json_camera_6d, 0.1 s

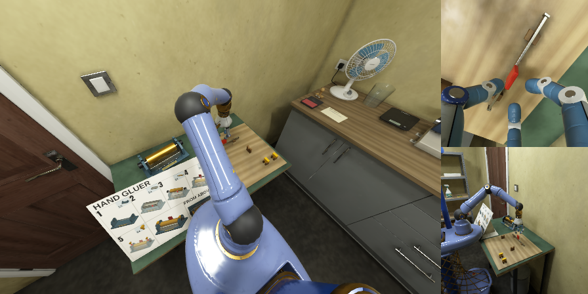R 16 -73 887, 0 64 77, -52 -66 54, 32, tips 0 -24 147, 21 12 146, -21 12 146. Base. Camera 749, 0 -63 -77
{"arm": {"position": [0.016, -0.073, 0.887], "rotation": [-0.851, 0.408, -0.331, -0.525, -0.655, 0.544], "gripper": 0.032, "thumb": [0.000, -0.024, 0.147], "index": [0.021, 0.012, 0.146], "middle": [-0.021, 0.012, 0.146]}, "base": [0.000, 0.000, 0.000]}

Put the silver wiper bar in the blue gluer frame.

{"arm": {"position": [0.018, -0.069, 0.891], "rotation": [-0.851, 0.407, -0.331, -0.525, -0.655, 0.543], "gripper": 0.033, "thumb": [0.000, -0.024, 0.147], "index": [0.021, 0.013, 0.147], "middle": [-0.022, 0.012, 0.147]}, "base": [0.000, 0.000, 0.000]}
